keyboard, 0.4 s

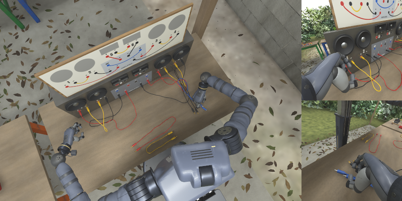R 366 1315 362, 31 91 -26, -64 0 -77, 11, tips 17 29 106, 17 66 108, 6 43 74, -10 40 66, -22 39 59. L -422 1150 156, 43 81 40, 26 31 -91, 12, tips 17 -28 106, 17 -66 108, 7 -44 74, -10 -40 66, -21 -39 60. Base. Camera 1355, 0 96 29, 100 0 0

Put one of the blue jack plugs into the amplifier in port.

R> d2 f6 s1 q2 L> x1
